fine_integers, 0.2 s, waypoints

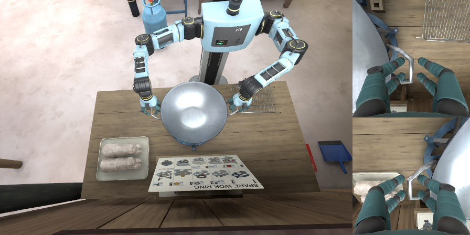R 522 -467 991, 15 0 -99, 1 100 0, 24, tips 19 -20 131, 19 20 131, -19 21 131, -19 -20 131. L 524 2 991, -3 1 -100, 0 100 1, 25, tips 19 21 131, 19 -20 131, -19 -20 131, -19 20 131. Base. Camera 887 -295 1831, -35 -4 -93, 3 100 -5
52192,-46666,99079,102,29881,45,2414,1850,-2035,13101,1857,1999,13105,-1857,2060,13090,-1857,-2002,13113,52376,230,99076,-24,-31150,-112,2494,1880,2066,13066,1857,-2048,13112,-1857,-2046,13119,-1857,2045,13093,0,0,0

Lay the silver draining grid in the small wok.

51222,-45636,103079,107,29895,42,2272,1850,-2017,13060,1857,1918,13107,-1857,2056,13098,-1857,-1959,13096,52376,230,102076,-23,-31154,-120,2416,1880,2087,13109,1857,-1989,13117,-1857,-1987,13123,-1857,1983,13097,9,0,-1
